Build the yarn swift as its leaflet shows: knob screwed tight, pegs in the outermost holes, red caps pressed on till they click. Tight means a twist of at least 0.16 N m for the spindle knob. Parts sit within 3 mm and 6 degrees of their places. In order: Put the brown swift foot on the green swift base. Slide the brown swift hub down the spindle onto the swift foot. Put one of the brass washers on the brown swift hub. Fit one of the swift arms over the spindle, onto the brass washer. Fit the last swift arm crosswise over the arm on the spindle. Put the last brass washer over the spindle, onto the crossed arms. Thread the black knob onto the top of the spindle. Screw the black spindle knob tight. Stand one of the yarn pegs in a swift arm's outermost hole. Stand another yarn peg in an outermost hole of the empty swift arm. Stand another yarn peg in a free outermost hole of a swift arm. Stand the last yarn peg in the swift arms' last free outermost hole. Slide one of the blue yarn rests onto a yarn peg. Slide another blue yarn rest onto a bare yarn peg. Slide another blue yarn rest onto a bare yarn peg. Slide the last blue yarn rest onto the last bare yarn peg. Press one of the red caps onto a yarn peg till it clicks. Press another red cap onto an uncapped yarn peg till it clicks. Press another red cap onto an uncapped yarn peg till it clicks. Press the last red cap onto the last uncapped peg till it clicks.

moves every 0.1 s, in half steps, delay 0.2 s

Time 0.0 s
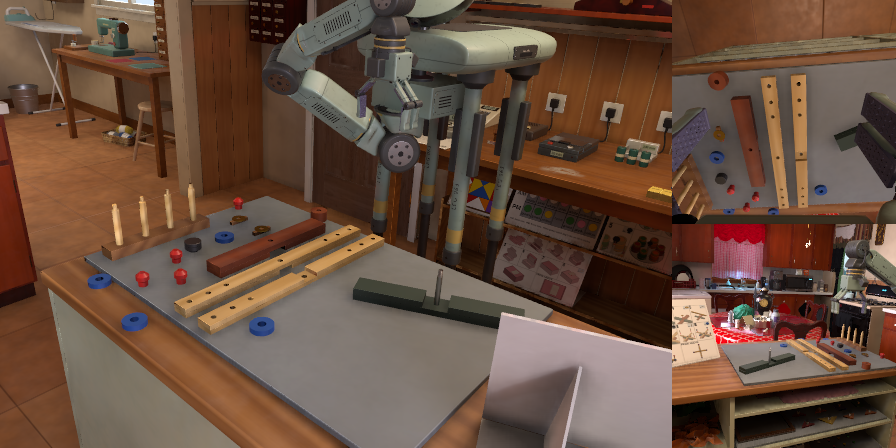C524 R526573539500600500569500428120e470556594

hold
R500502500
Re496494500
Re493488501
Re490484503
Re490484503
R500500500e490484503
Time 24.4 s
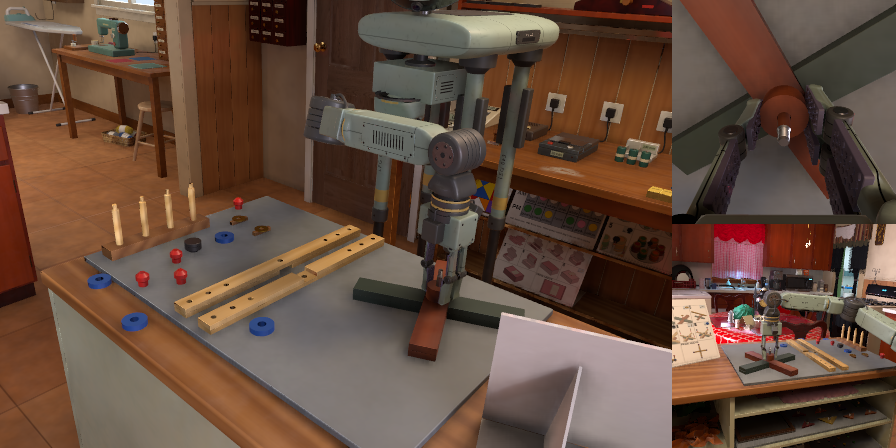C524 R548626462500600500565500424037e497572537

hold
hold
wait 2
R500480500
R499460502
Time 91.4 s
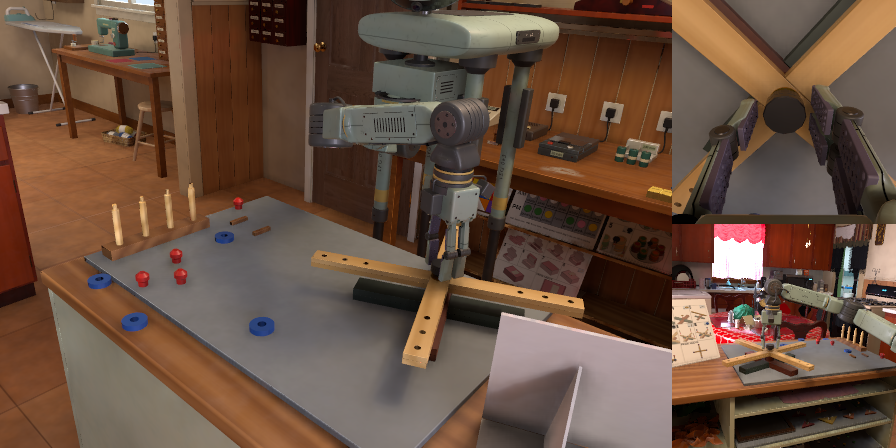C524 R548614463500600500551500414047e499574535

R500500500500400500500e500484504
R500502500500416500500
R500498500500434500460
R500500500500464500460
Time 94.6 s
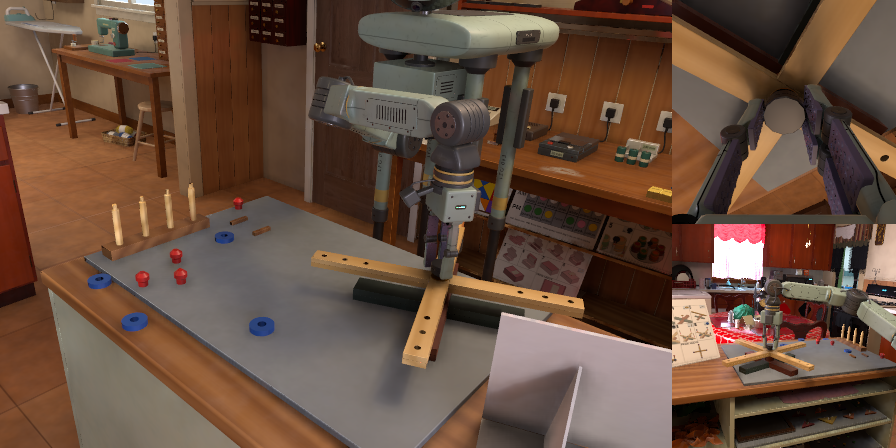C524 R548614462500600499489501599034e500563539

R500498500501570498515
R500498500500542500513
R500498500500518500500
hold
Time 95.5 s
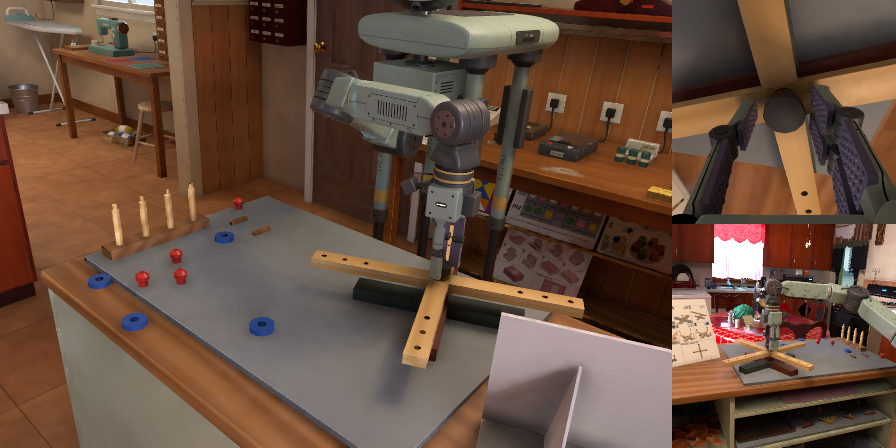C524 R548614462500600500551500586047e502560540

R500502500500446500500
R502500501500428500500
R500500500500410500500
R500500500500396500500
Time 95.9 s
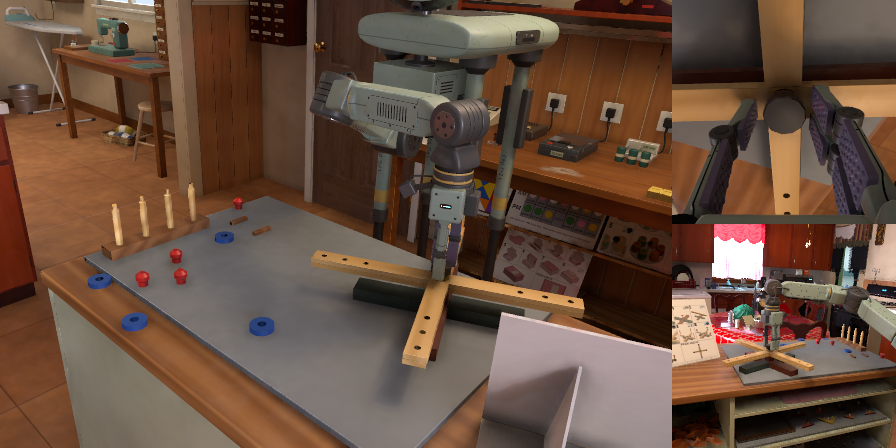C524 R548614462500600500528500596047e501562539

R500500500500394500500
R500500500500392500500
R500502500500394500500
R500500500498392499500
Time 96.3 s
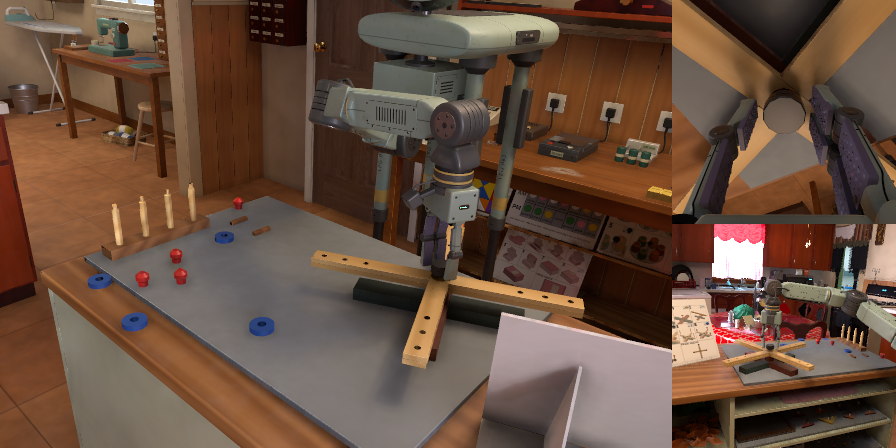C524 R548614462500600500456500590047e500565538

R500500500498390499500
R500500500500392500500
R500500500499392502500
R500500500499390502500
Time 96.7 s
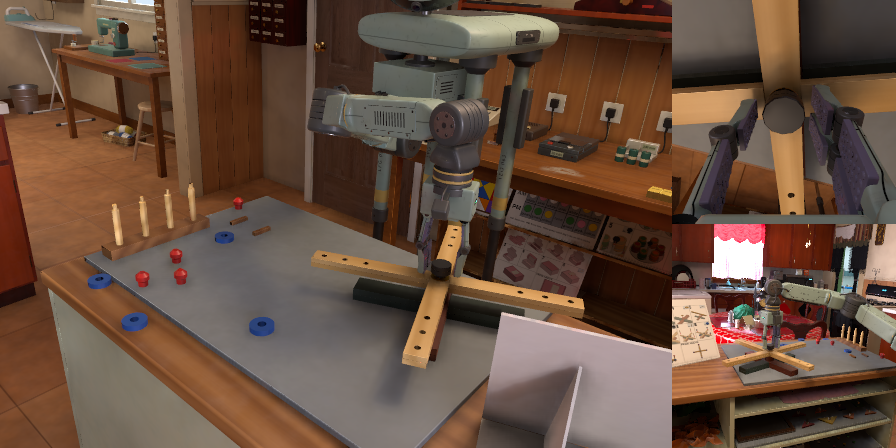C524 R548614462501600500404501529047e499569537

R500500500500394500500
R500500500500392500500
R500500500500394500500
R500502500500392500500
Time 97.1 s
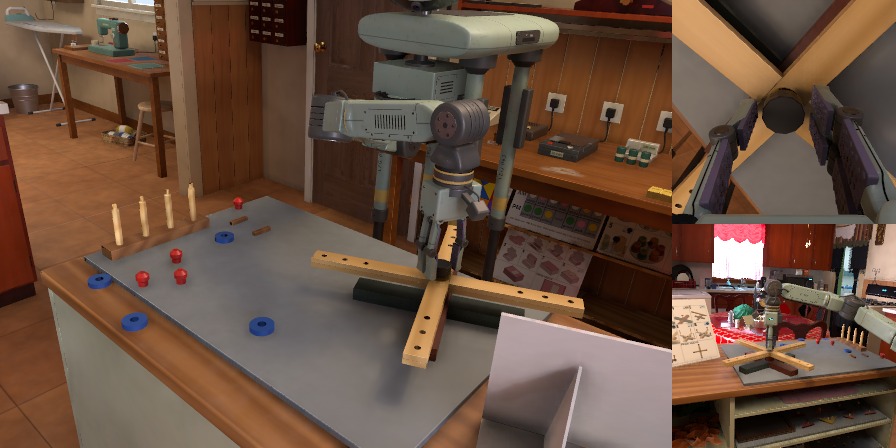C524 R548614462500600500414500450047e499571536

R500500500500392500500
R502500501500390500500
R500500500500390500500
R500500500500394500500e499494502
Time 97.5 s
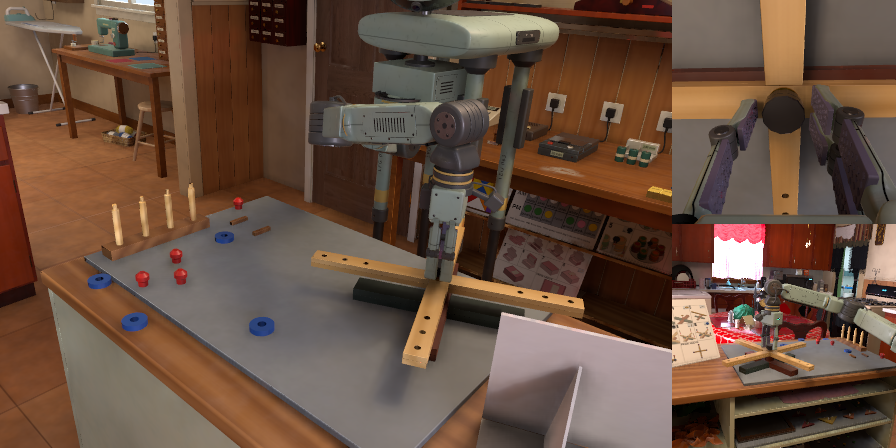C524 R548614462501600500477500403047e499574535

R500500500500392500500
R500500500500390500500
R500502500500392500500
R500500500498396499500
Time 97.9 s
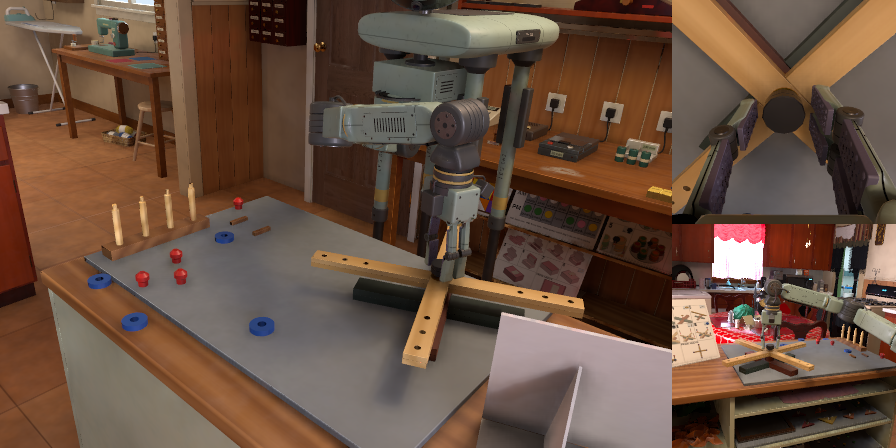C524 R548614462500600500556500417047e499574535

R500498500498412499500
R500500500499432502460
R500500500499464502460
R500500500500496500460
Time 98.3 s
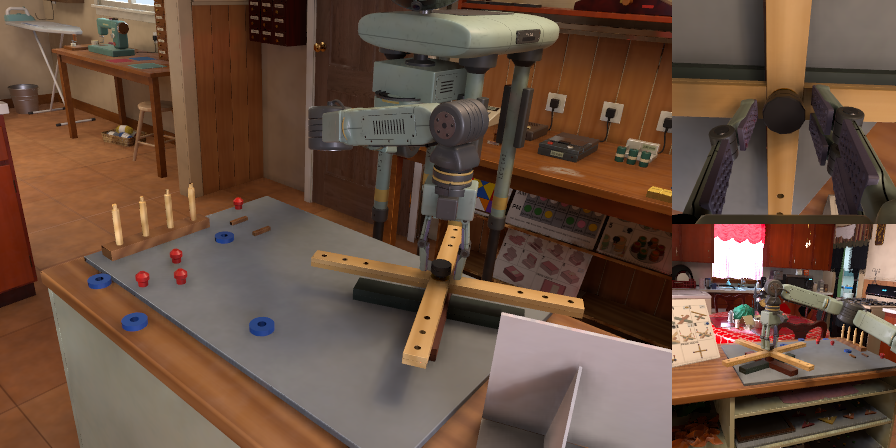C524 R548614462501600500598499478047e499576535

R500500500500530500460
R500500500500558500500
R500500500500582500500
R500500500500596500500
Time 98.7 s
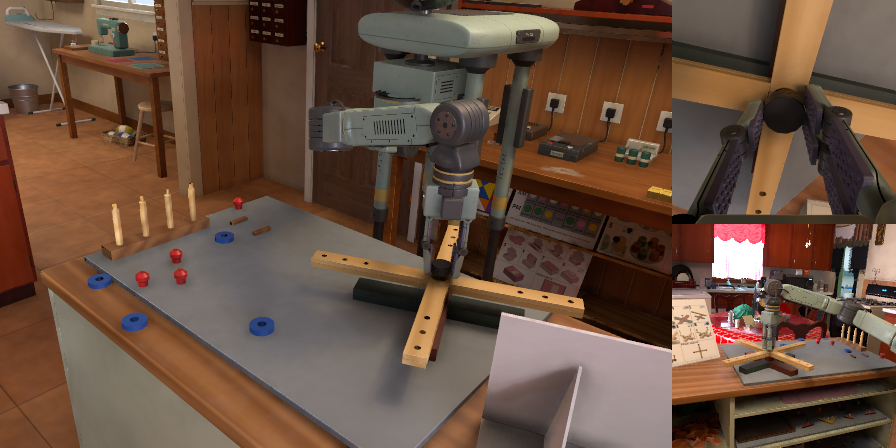C524 R548614462500600500599500484034e499576535

R500500500501602498500
R500500500501602498500
R500500500500600500500
R500500500500602500500
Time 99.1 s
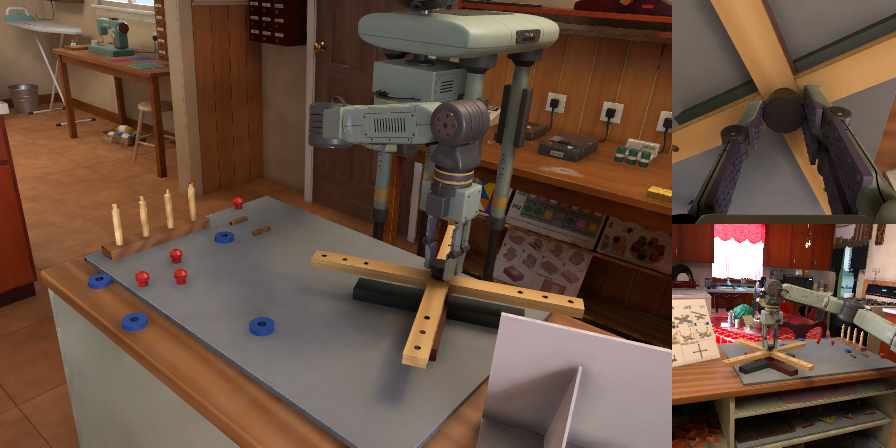C524 R548614462500600500567500425034e499574535

R500500500500602500500
R500500500500602500500
R500500500500602500500
R500500500500602500500
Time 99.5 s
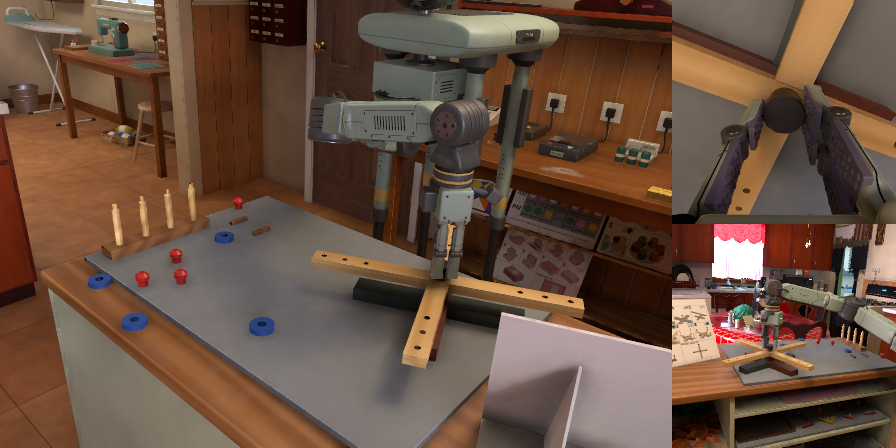C524 R548614463500600500496500400034e499572536

R500500500500602500500
R500500500500602500500
R500500500500602500500
R500500500500600500500
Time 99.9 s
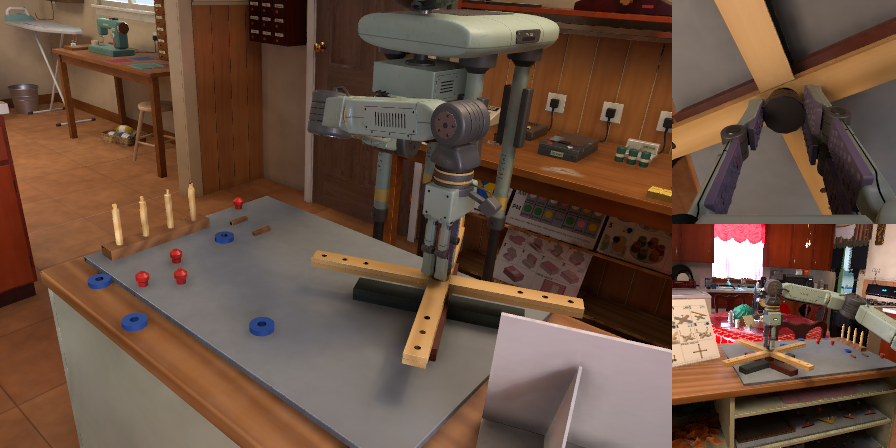C524 R548614463500600500427500431034e499569537

R500500500501602498500
R500500500500600500500
R500500500500604500500
R500500500500604500500
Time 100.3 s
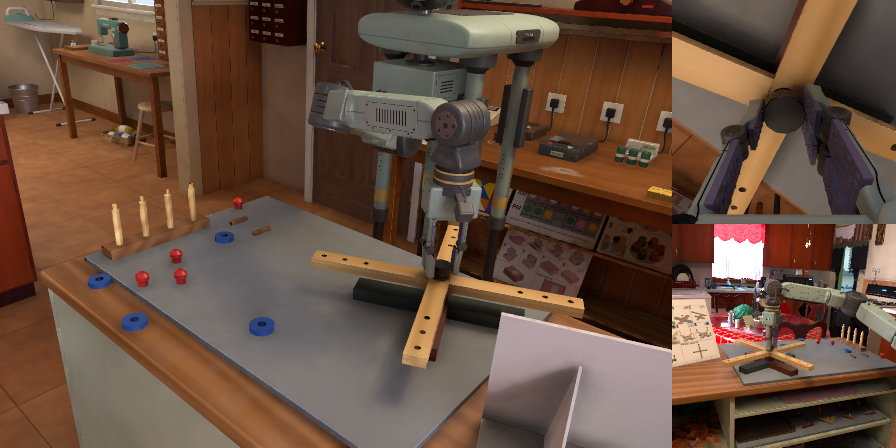C524 R548614462500600500400500501034e500565538

R500500500500602500500e499500502
R500500500500602500500
R500500500500602500500
R500500500500604500500e498506499
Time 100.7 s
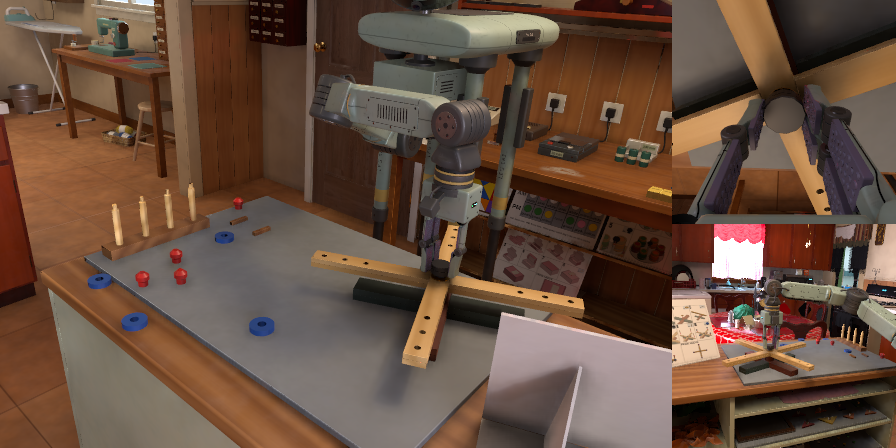C524 R548614462500600500429500571034e501563538

R500498500500600500500
R500498500500598500500e502496501
R499498502500590500500
R500498500500572500515
